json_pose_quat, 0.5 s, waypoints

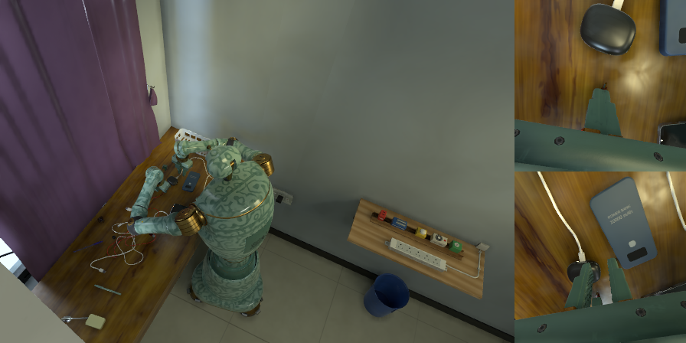R 492 -31 335, -2 8 -100, -97 -24 0, 22. L 496 98 279, 5 -24 -97, -98 -21 0, 0. Base. Camera -570 743 2120, 35 -50 -80, -71 -69 12
{"right": {"position": [0.492, -0.031, 0.335], "rotation": [0.028, -0.786, 0.617, 0.032], "gripper": 0.022}, "left": {"position": [0.496, 0.098, 0.279], "rotation": [0.079, 0.771, -0.625, 0.094], "gripper": 0.000}, "base": [0.000, 0.000, 0.000]}

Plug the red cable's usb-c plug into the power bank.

{"left": {"position": [0.502, 0.099, 0.275], "gripper": 0.002}}
